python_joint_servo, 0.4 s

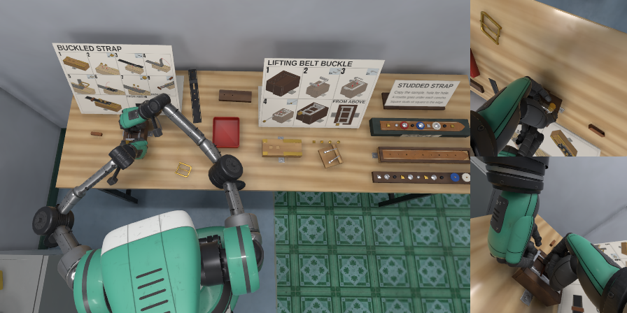R joints 86 1 -53 51 93 -72 -53, 601 136 65, -1 25 -97, -3 97 25, 0, tips 21 44 80, 17 51 125, 6 43 74, -10 40 66, -22 39 60. L joints 75 42 -58 116 50 -95 -66, 557 156 50, 71 47 -52, 11 66 75, 14, tips 15 -26 125, 16 -67 126, 6 -43 74, -10 -40 66, -22 -39 59. Torso joints 168. Base. Camera 121 -187 1149, 28 -5 -96, -16 -99 1
right.servo_j([1.497, 0.010, -0.923, 0.891, 1.622, -1.264, -0.926])
right.gripper.move(0.000)
right.move_thumb(0.021, 0.044, 0.080)
right.move_index(0.017, 0.051, 0.125)
right.move_middle(0.006, 0.043, 0.074)
right.move_ring(-0.010, 0.040, 0.066)
right.move_little(-0.022, 0.039, 0.060)
left.servo_j([1.312, 0.729, -1.014, 2.024, 0.866, -1.658, -1.154])
left.gripper.move(0.014)
left.move_thumb(0.015, -0.026, 0.125)
left.move_index(0.016, -0.067, 0.126)
left.move_middle(0.006, -0.043, 0.074)
left.move_ring(-0.010, -0.040, 0.066)
left.move_little(-0.022, -0.039, 0.059)
torso.move(0.168)
base.move(0.000, 0.000, 0.000)

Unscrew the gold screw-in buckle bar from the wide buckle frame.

right.servo_j([1.497, 0.008, -0.924, 0.884, 1.621, -1.263, -0.931])
right.move_index(0.016, 0.055, 0.126)
right.move_middle(0.006, 0.043, 0.075)
right.move_ring(-0.009, 0.040, 0.066)
right.move_little(-0.022, 0.038, 0.060)
left.servo_j([1.314, 0.723, -1.020, 2.019, 0.857, -1.663, -1.159])
left.gripper.move(0.010)
left.move_thumb(0.015, -0.030, 0.125)
left.move_index(0.015, -0.064, 0.126)
left.move_ring(-0.010, -0.041, 0.066)
left.move_little(-0.021, -0.039, 0.059)
